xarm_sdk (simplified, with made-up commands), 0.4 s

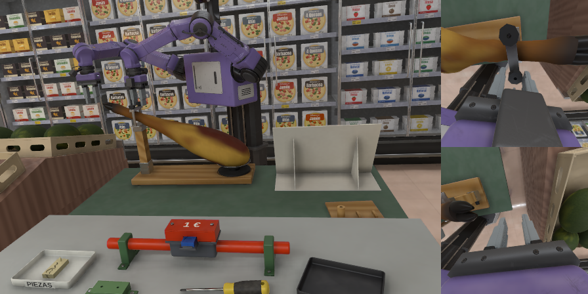R 569 -302 1173, 0 1 -100, 58 -82 0, 33. L 438 -121 1149, 0 0 -100, 30 -95 0, 37. Base. Camera 1244 1258 1383, -65 -70 -29, -71 70 -9
right.set_servo_cartesian([568.8, -301.9, 1172.6, -179.7, -0.4, 35.3])
right.set_gripper_position(299)
left.set_servo_cartesian([438.1, -121.1, 1148.6, -179.9, 0.1, 17.4])
left.set_gripper_position(339)
base.move(0.0, 0.0, 0.0)

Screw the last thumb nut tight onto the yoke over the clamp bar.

right.set_servo_cartesian([569.2, -301.5, 1172.7, -179.8, -0.3, 35.3])
left.set_servo_cartesian([438.9, -121.0, 1149.1, -179.8, 0.1, 18.9])
left.set_gripper_position(185)
